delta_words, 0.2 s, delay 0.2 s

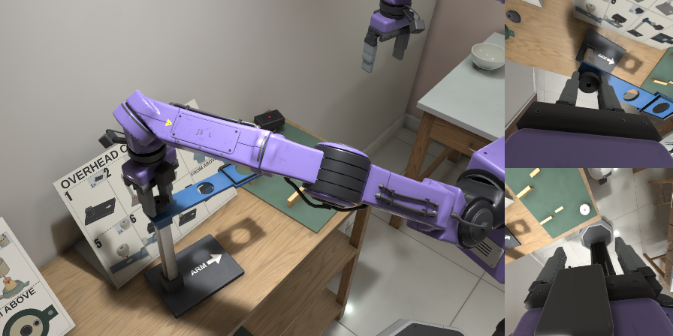R 325 640 1046, 0 100 0, 83 0 55, 94. L -184 715 641, 0 100 -1, 58 1 81, 36. Camera 1024, 0 70 72, 100 0 0

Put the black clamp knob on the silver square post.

R right 0 L down 1 tipaway 1 open 12
